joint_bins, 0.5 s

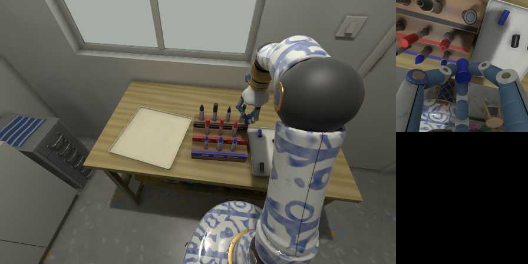R joints -17 21 -17 96 7 63 102, 518 27 229, 0 0 -100, -24 -97 0, 18, tips 0 -16 146, 16 9 146, -15 9 146. Torso joints 533. Base. Camera 14 161 751, 61 8 -79, 13 -99 0

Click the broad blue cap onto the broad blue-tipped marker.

84 116 127 159 125 109 233 6 128 128 128 128 128 128 128 128 128 128 128 128 128
